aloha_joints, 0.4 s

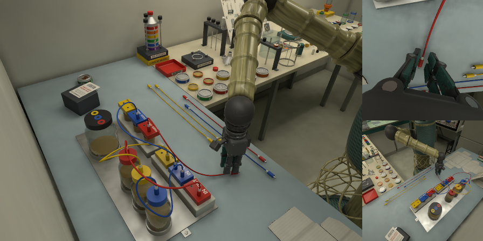R joints 118 21 59 105 113 66 68, 686 30 49, -1 -1 -100, 6 -100 1, 20. Torso joints 523. Camera 929 621 737, -10 -77 -63, -99 12 1
[2.062, 0.363, 1.023, 1.831, 1.965, 1.149, 1.186, 0.18, 0.523]

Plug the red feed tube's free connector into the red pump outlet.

[2.029, 0.357, 1.000, 1.836, 1.930, 1.111, 1.189, 0.00, 0.523]
